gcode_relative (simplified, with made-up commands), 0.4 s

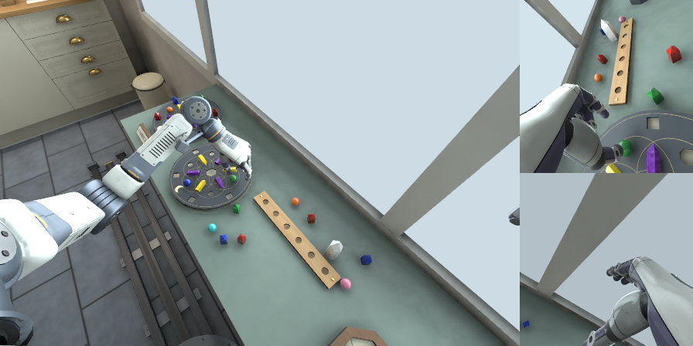R 640 -62 396, 0 0 -100, 100 0 0, 96, tips 15 -12 123, 21 106 124, 4 106 125, -13 107 122, -28 104 102. L 474 400 65, 3 -4 -100, -50 86 -5, 29, tips 15 -17 124, 15 -76 126, 6 -44 70, -10 -41 61, -22 -40 55. Camera 276 11 632, 35 49 -79, 81 -59 -1

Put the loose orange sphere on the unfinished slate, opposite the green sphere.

T2 G91 G1 X53.9 Y-83.6 Z1.6 A0.0 B0.0 C0.0 S28.3
T2 M100 (middle) 0.8 1.0 1.0
T2 M100 (ring) 0.0 0.7 1.1
T2 M100 (little) 0.2 0.2 3.3
